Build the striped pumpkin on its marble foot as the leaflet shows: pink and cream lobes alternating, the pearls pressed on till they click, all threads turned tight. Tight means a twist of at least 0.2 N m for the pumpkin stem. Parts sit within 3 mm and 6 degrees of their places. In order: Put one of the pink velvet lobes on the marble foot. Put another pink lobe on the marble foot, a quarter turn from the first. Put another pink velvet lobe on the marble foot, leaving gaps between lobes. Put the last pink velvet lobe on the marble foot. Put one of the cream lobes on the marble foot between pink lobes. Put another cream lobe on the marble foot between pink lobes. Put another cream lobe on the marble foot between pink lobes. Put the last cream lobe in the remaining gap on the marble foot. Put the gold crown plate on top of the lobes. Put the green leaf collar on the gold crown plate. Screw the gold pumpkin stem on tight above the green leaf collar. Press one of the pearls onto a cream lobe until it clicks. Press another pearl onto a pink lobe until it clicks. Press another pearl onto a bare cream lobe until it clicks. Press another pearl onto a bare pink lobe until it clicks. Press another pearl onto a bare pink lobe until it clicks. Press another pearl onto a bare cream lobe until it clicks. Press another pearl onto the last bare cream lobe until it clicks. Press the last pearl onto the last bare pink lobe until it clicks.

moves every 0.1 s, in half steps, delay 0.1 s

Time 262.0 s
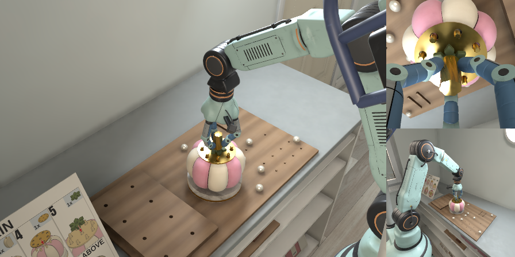C540 R520703476500600500407500536020t500482646i515509646m485509647e580598429

R501500498500618500500
R501500498498618499500
R501500498498620499500
R501500498500620500500
R501500498500620500500
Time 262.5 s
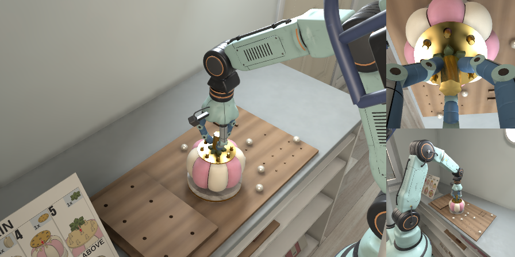C540 R520703476500600500502500600020t500482646i516509646m485509647e580598429

R501500498500618500500
R501500498500618500500
R499500498500618500500m517486489
R498500499498620499500
R500500500498620499500
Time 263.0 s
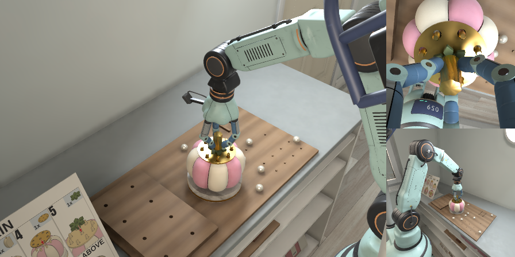C540 R520703475500600500585500553020t500482646i516509646m486509647e580598429

R500500500500618500500
R498500499500610500500
R498500499500570500500
hold
Rt500512494i486492492m514488490
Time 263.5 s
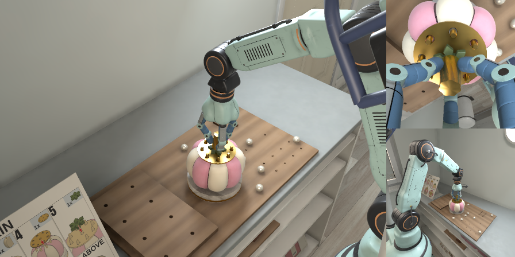C540 R520703475500600500592500460020t500482646i516509646m485509647e580598429

Rt500510496i488494495m511489493
R500498500t500508496i490495495m509491494
Rt500503499i497498499m503497499
R500496500t500499500i501500500m500501500
R500496500500490500500t500497500i503501500m498502500
R500498500500474500500t500497499i503502499m497502499
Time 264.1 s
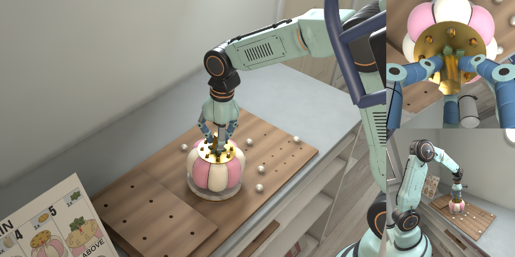C540 R520703475500600500591500460023t500480647i517510647m484510647e580598429

R500500500500438500500
R500500500500404500500i501501500
R500500500500388500500m498501500
R500500500500384500500t500499501i501500501
R500500500500384500500
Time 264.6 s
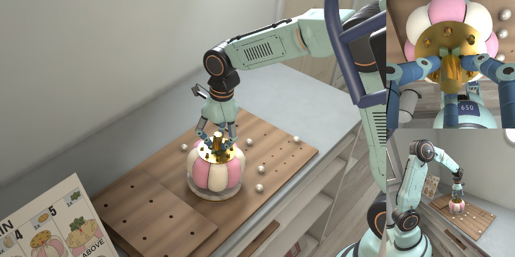C540 R520703475500600500594500534029t500477646i520512646m481512646e580598429

R500500500500384500500
R500502500499384502500
R500502500499382502500
R500500500500382500500
R500500500500384500500
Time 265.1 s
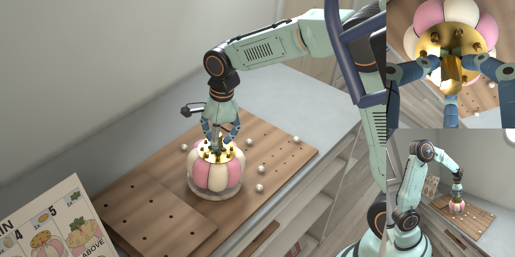C540 R520703475500600500502500600031t500476647i520511647m480512646e580598429

R500500500500384500500
R500500500500384500500
R500500500500384500500
R500500500500382500500
R500500500500382500500
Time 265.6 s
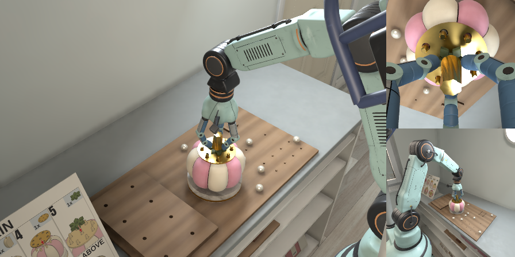C540 R520703475500600500417500556031t500476647i520511647m480512646e580598429

R500500500500384500500
R500500500500384500500
R500500500500384500500
R500500500500384500500
R500500500500382500500
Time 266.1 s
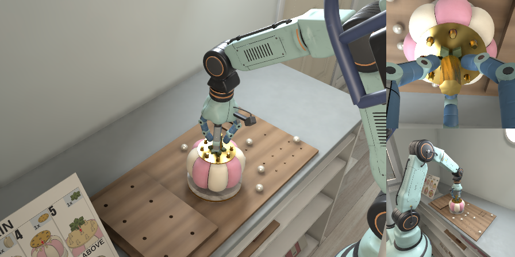C540 R520703475500600500412500453031t500476647i520511647m480512646e580598429

R500500500500382500500
R500502500500382500500
R500502500500384500500
R500500500500384500500
R500500500500384500500
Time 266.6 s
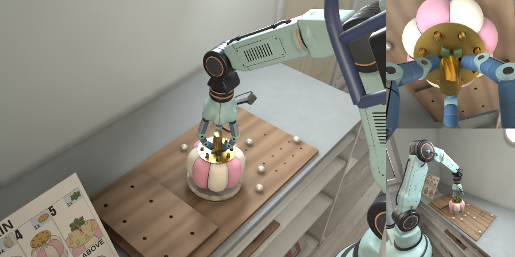C540 R520703475500600500502500400031t500476647i520511647m480512646e580598429

R500500500500392500500
R500500500500432500500
R500500500500476500500
hold
hold
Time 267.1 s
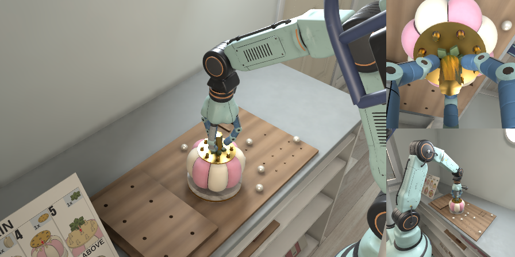C540 R520703475500600500561500421031t500476647i520511647m480512646e580598429

Rt500505500i496498500m504497500
hold
Rt500505500i496498500
Rt500500499i495498500m504498500
Rt500502499i498499499m501499499
Rt500508497i492495496m508495496
Rt500514495i485492492m515491492
Rt500517492i481489489m519489489
hold
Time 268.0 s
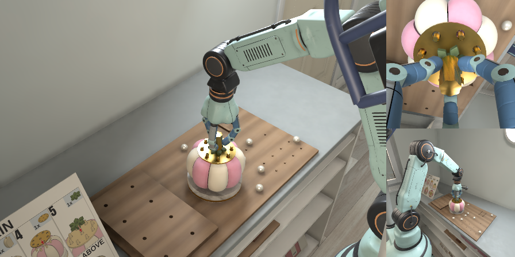C540 R520703476500600500561500421021t500481647i516509646m484509646e580598429

hold
R501498498499508502500t500515493
R501498498499548502500
R501498498500594500500
R501498498498614499500
R500498500498618499500
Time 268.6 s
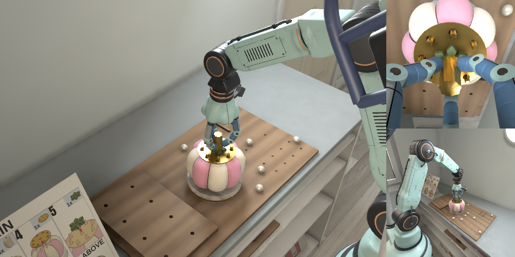C540 R520703475500600500529500404020t500482646i516508646m485509646e580598429

R500498500500618500500i481492490m517489490
R501498498500618500500
R501498498500620500500
R500498500498620499500
R500498500498620499500
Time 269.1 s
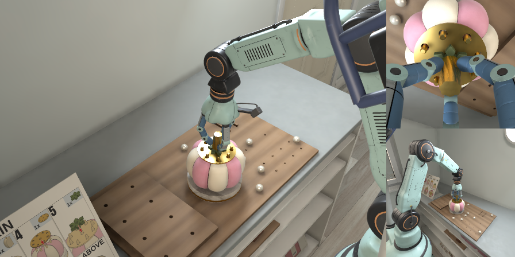C540 R520703475500600500427500431020t500482646i515508646m485509646e580598429

R500498500500618500500
R500498500500616500500
R500498500498618499500
R500500500498620499500t500514493i482491489m517488489
R500500500500620500500
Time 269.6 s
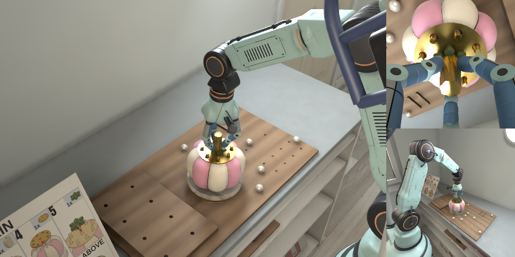C540 R520703475500600500406500535020t500482646i516508646m485510646e580598429

R501498498500618500500
R501498498500618500500
R500498500500620500500
R500498500500618500500
R501498498498618499500
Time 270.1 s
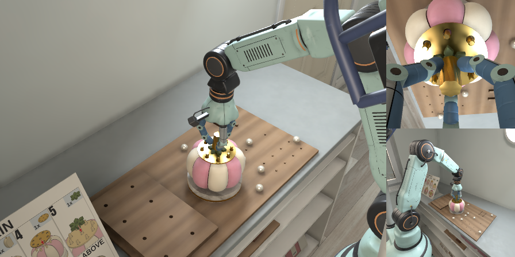C540 R519703475500600500491500600020t500482646i516508646m485509646e580598429

R501498498498620499500
R501498498500618500500
R501498498500618500500i481492489m517487489
R501498498500620500500
R501498498500620500500
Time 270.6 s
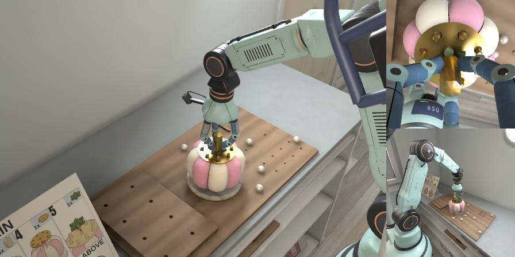C540 R520703475499600500590501543020t500482646i516509646m485510646e580598429

R501498498498618499500
R501498498498610499500
R501498498501568498500
R501498498501526498500
R501498498500504500500
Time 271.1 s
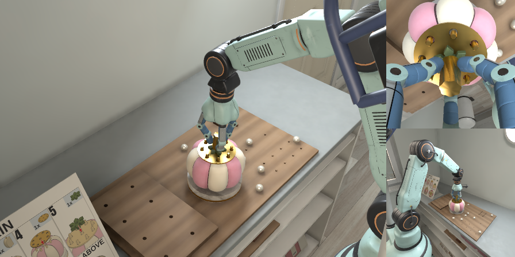C540 R520704476500600500592500460020t500482646i516509646m485509646e580598429

hold
Rt500511495i485494492m513490492
Rt500504499i495498498m505497498
R501496498500498500500t500499500i501501500m499501500
R501496498500490500500t500497500i503502500m497502500
R501496498500474500500t500497500
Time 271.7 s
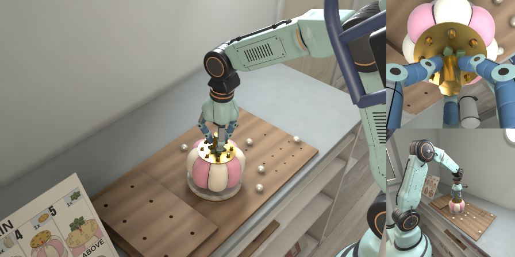C540 R520703475500600500591501459022t500481647i517509646m484510646e580598429

R500498500500440500500m498501500
R500500500500408500500t500499499
R500502500500394500500i501501500m499501500
R500500500500390500500t500499500m498501500
R500500500500388500500
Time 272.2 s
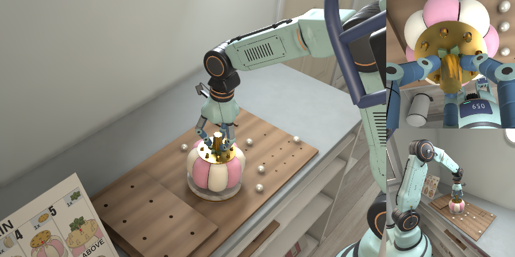C540 R520703475500600500598500520028t500477646i519511646m481511646e580598429

R500500500500390500500
R500502500500390500500
R500500500499388502500i501500500
R500500500499388502500
R500500500500388500500
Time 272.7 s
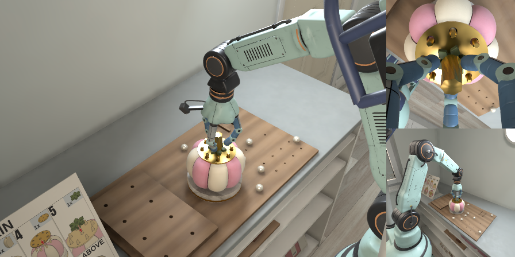C540 R520703475500600500532500595031t500477647i520511646m480512646e580598429

R500500500500388500500
R499500502500390500500
R499500502500390500500
R500500500500390500500
R501500498499388502500
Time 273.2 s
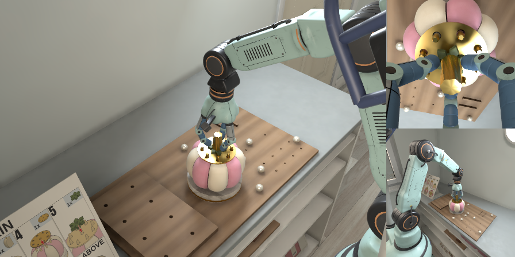C540 R520703475500600500427500568031t500477647i520511646m480512646e580598429

R500500500499390502500
R500500500502390501500
R500502500502390501500
R500500500500388500500
R500500500500388500500
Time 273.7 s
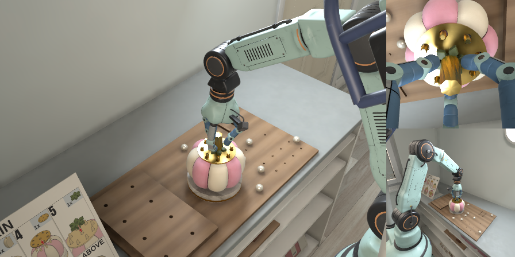C540 R520703475500600500404500471031t500477647i520511646m480512646e580598429

R500500500500390500500
R500500500500388500500
R500500500500390500500
R500500500502398501500
R500500500501436502500
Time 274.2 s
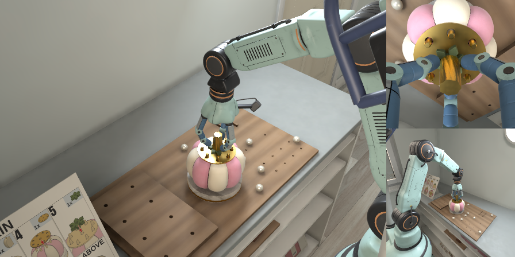C540 R520703475500600500467500406031t500477647i520511646m480512646e580598429

R500500500500478500500
hold
R498500499500500500500
R500500500
hold
